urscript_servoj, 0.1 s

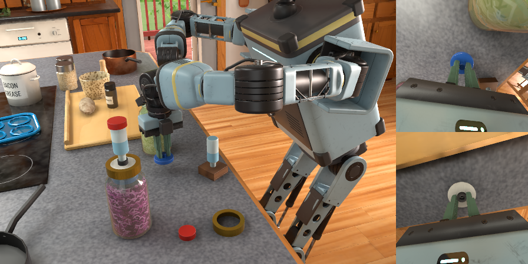R joints 118 53 -104 123 -92 81 -110, 408 -228 24, 0 -1 -100, 1 -100 1, 21. L joints 124 28 -106 95 100 -79 -14, 513 122 61, 0 -1 -100, -98 -21 0, 14. Torso joints 444. Base. Camera 668 1030 592, -24 -86 -46, -96 29 -3
servoj([2.0649, 0.9215, -1.8090, 2.1486, -1.6055, 1.4202, -1.9266]) # right
rq_move(207) # right
servoj([2.1657, 0.4907, -1.8458, 1.6524, 1.7451, -1.3729, -0.2361]) # left
rq_move(222) # left
set_torso([0.444])
set_base([0.000, 0.000, 0.0000])

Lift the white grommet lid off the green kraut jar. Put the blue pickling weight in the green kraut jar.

servoj([2.0879, 0.9173, -1.8398, 2.1479, -1.5988, 1.4016, -1.9263]) # right
rq_move(255) # right
servoj([2.2412, 0.4719, -1.8140, 1.6243, 1.8234, -1.4419, -0.2504]) # left
rq_move(255) # left
set_base([0.000, 0.000, 0.0002])
